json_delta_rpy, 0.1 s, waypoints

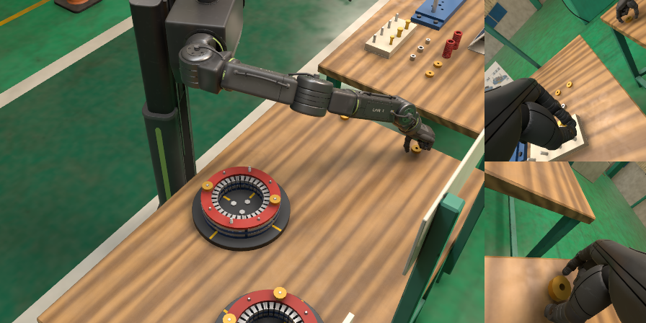R 703 -96 15, 0 0 -100, 94 35 0, 29, tips 13 11 104, 13 67 106, 5 37 62, -8 34 55, -17 33 50. L 453 359 238, 0 0 -100, -95 30 -1, 0, tips 12 -33 103, 16 -42 105, 5 -37 57, -8 -34 51, -18 -34 46. Base. Camera 404 -1327 1172, -13 68 -72, 98 18 -1

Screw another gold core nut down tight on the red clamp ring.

{"right": {"position": {"x": -0.2, "y": 0.5, "z": -0.3}, "rotation": {"roll": 0.0, "pitch": -0.3, "yaw": 0.0}, "grip": 0.25, "thumb": {"thumb_x": 0.0, "thumb_y": 5.0, "thumb_z": 0.0}, "index": {"index_x": -1.0, "index_y": -5.0, "index_z": -1.0}, "middle": {"middle_x": 0.5, "middle_y": -0.5, "middle_z": -0.1}, "ring": {"ring_x": 0.0, "ring_y": -0.1, "ring_z": 0.0}, "little": {"little_x": -0.7, "little_y": 0.2, "little_z": -0.9}}, "left": {"position": {"x": -0.3, "y": -0.6, "z": 0.5}, "rotation": {"roll": 0.3, "pitch": 0.0, "yaw": -0.1}, "thumb": {"thumb_x": 0.5, "thumb_y": -3.7, "thumb_z": -1.4}, "index": {"index_x": 0.1, "index_y": -0.9, "index_z": -0.5}, "middle": {"middle_x": 0.0, "middle_y": 0.0, "middle_z": 0.5}, "ring": {"ring_x": -0.1, "ring_y": 0.4, "ring_z": 0.2}, "little": {"little_x": 0.3, "little_y": -0.1, "little_z": 0.0}}, "base": {"forward": -0.3, "left": 0.2, "turn_left": 0.0}}
